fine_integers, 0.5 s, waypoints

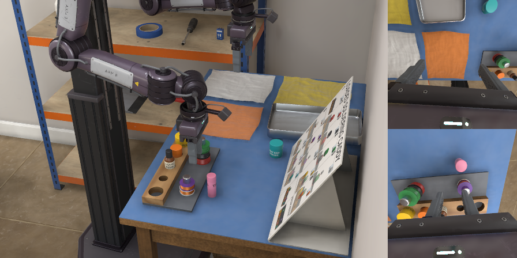R 332 -234 894, 0 0 -100, 8 -100 0, 37. L 360 107 1024, 0 0 -100, 0 -100 0, 110. Base. Camera 809 -1360 1755, -33 78 -54, 93 37 -4
33245,-23450,89413,31372,1242,-44,3687,35992,10721,102358,-31412,-4,25,11000,0,0,0

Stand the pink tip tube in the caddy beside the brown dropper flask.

38527,-25309,88263,31357,1246,-18,3987,35998,10736,102339,-31416,-1,32,11000,-7,-10,2
